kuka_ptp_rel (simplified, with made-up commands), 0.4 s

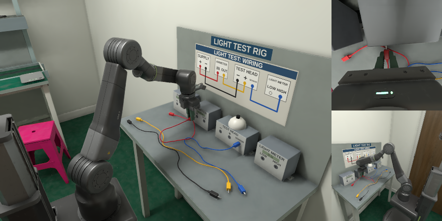R joints -24 38 75 -3 60 22, 609 166 920, 13 1 -99, 7 -100 0, 14. Torso joints 376. Base. Camera 16 -673 1537, 41 77 -49, 87 -49 -4

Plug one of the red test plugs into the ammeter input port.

PTP_REL {A1 0.19, A2 0.40, A3 -0.88, A4 0.05, A5 0.48, A6 -0.23}
GRIP(5.2)
